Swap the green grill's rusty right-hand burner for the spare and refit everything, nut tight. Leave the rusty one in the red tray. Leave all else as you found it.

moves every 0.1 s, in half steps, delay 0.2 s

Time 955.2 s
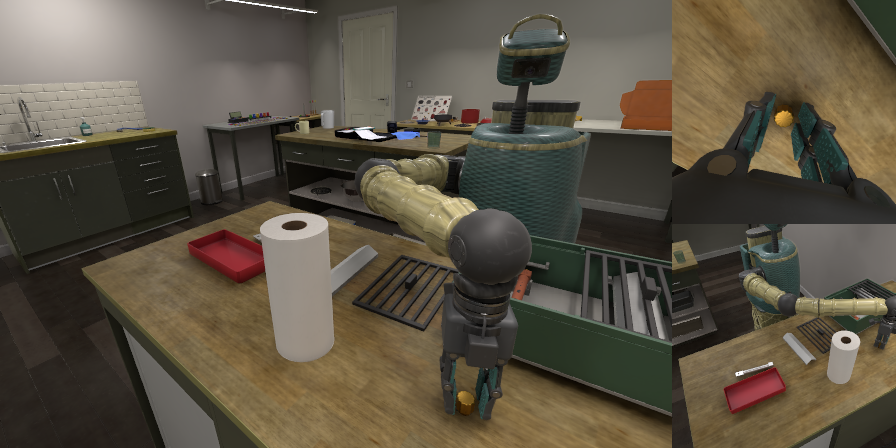C523 R541605336500600500598500478034e525562454

R501452502500502500500
R504434502500508500500
R508416509497522502500
R515410516493540504500
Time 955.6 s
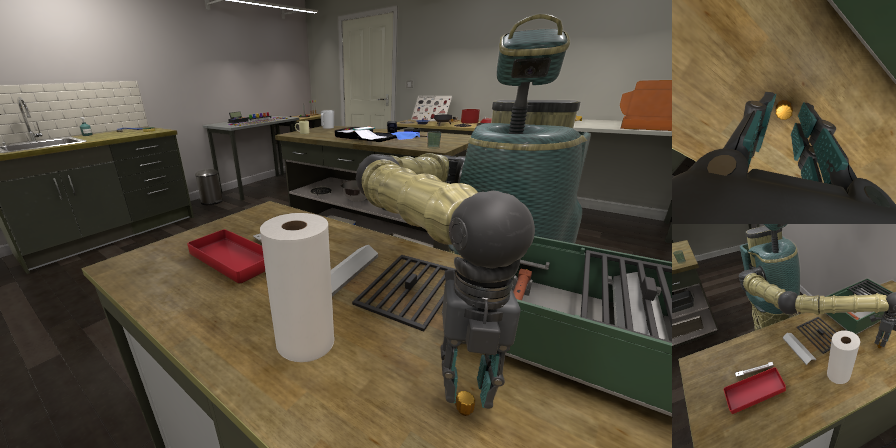C523 R542595336500600500597500476034e527557454

R518416524491556504500
R523432528488568503500
R524448530485572503500
R525460531484574501500
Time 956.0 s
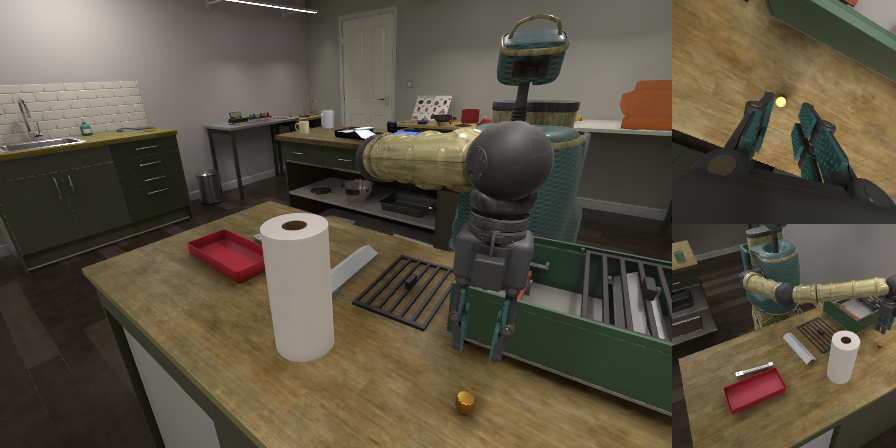C523 R546578341495600493581500441034e524546459

R525470531484574498500
R525476531483572497500e476476530
R525480531482572495500
R527486530481572493500
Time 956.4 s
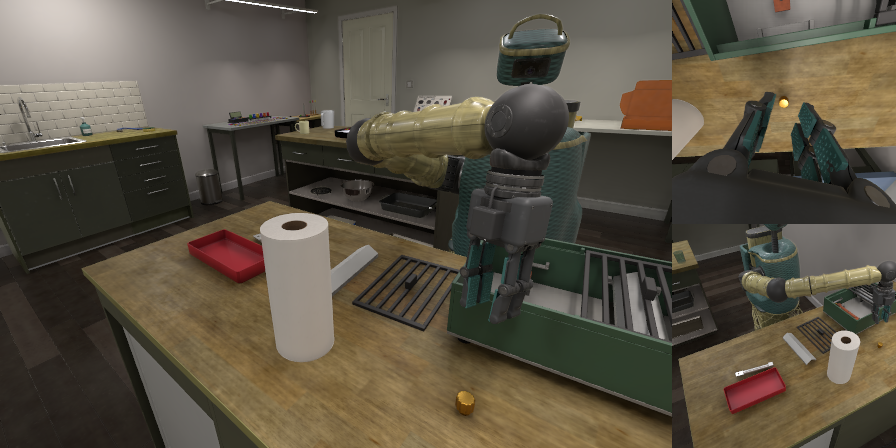C523 R552570349488598484532488406034e519538467

R525490531480572492500
R528492532477572491500
R526494533476572489500
R529496534477572486500
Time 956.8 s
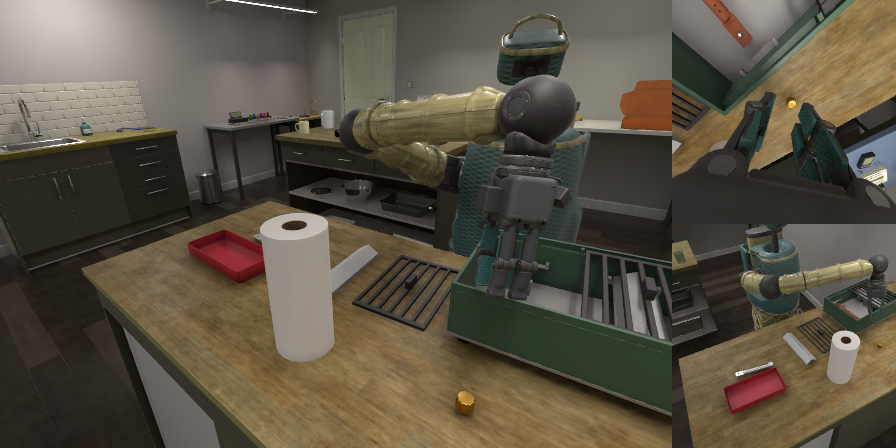C523 R557569354484596477486474404034e515533474

R526500533476570485500
R527502535476570485500e488484525
R529502534473568484500
R529506534472568483500
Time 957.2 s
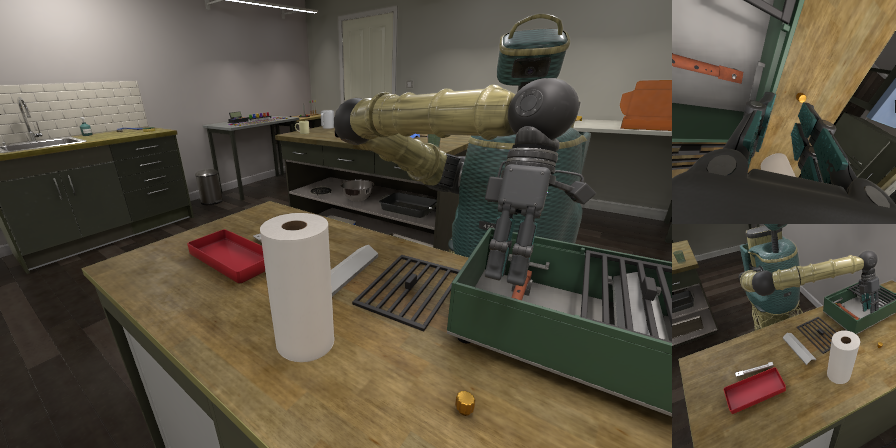C523 R563568363478592468433462436034e512528480

R530508535472568480500
R530510538471566478500
R530514538469564478500
R532516539469564478500e495490515
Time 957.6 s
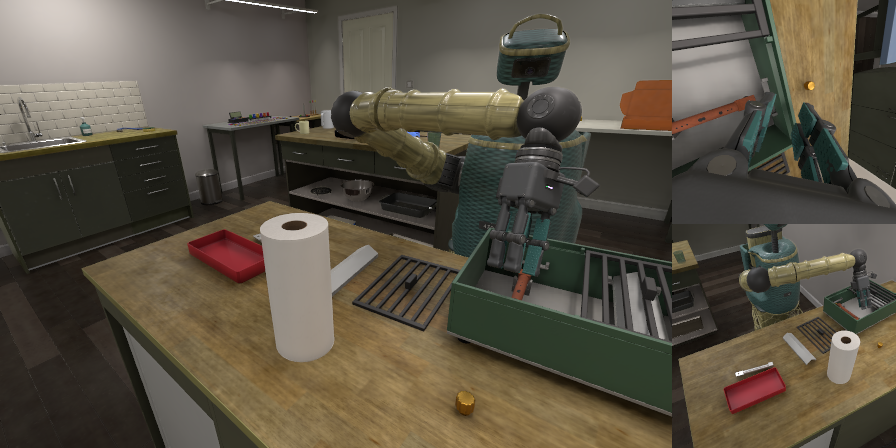C523 R569570369473588461410463479034e511523485

R535518539469564475500
R535524539469562475500
R532526541470554476500
R531526540474544479500
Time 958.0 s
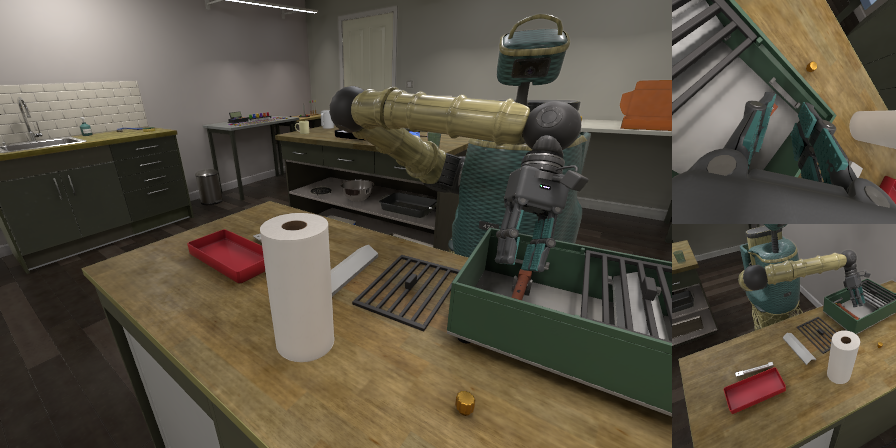C523 R577575379467582453408483535034e511521488

R526526533482534483500
R523526528487524487500
R518522520493514493500
R510514512
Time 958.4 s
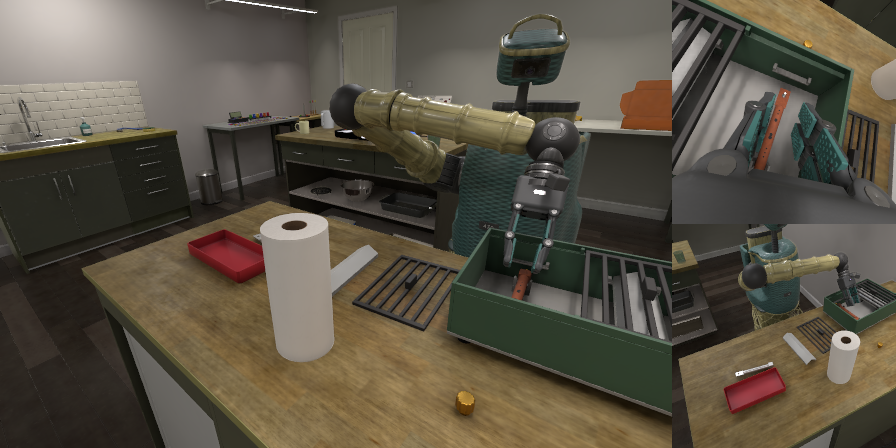C523 R582580385465579450417498555034e511520488

R506508506500502500500
hold
hold
hold
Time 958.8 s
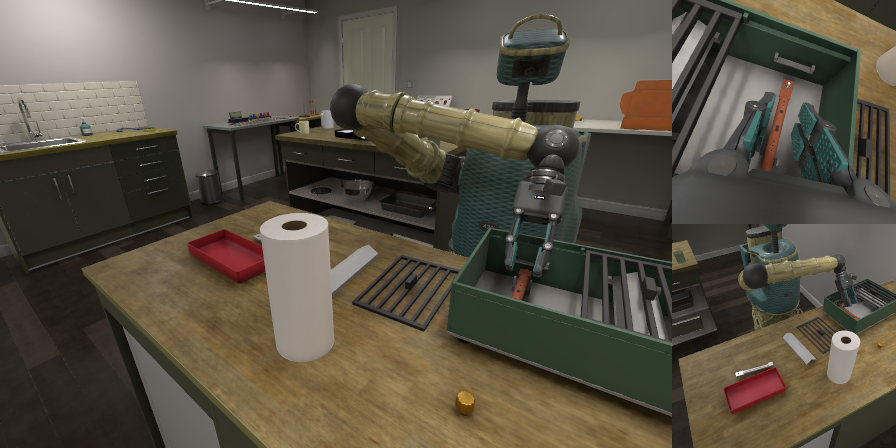C523 R584582387465579450418500558034e511520488

hold
R498504497e495510496
R495514492
R493532490
R495544492
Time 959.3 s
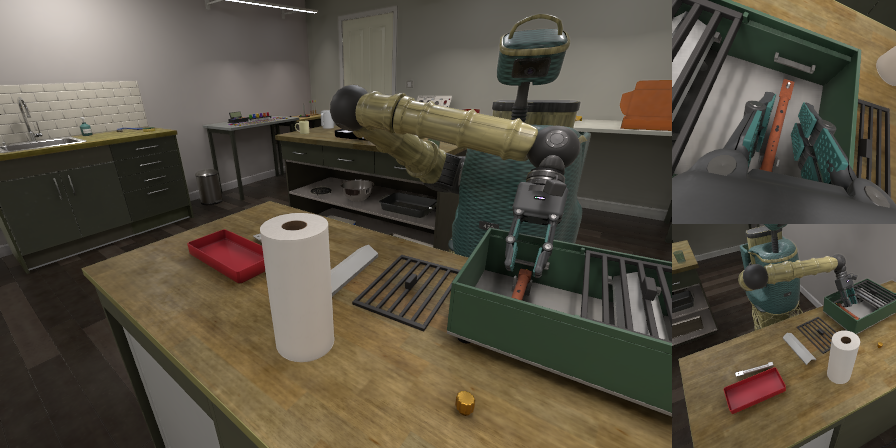C523 R583583386465579450418500558034e510522487

R498544494
R499540498
R501528502
R501518502
